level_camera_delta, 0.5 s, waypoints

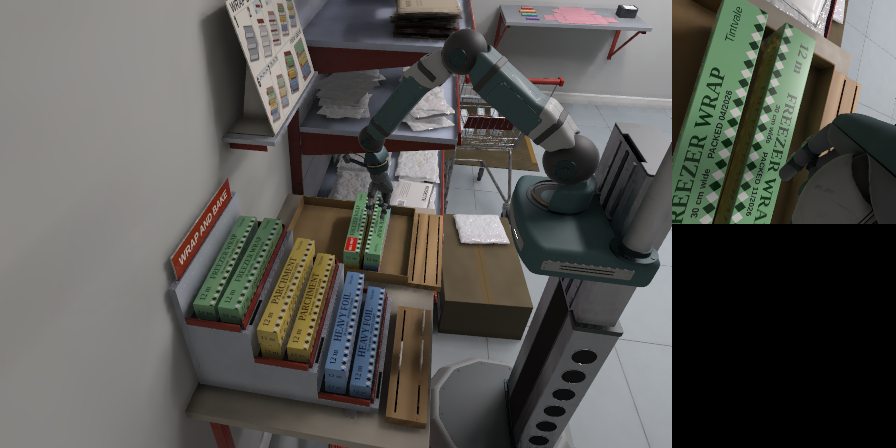R 119 848 1121, -20 79 -58, 64 55 53, 34, tips 15 13 124, 15 81 125, 6 43 74. Base. Camera 1845, 0 62 78, 100 1 0

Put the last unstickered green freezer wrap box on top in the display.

R508495511505556466501t500500500i500501500m500500500 B500500500
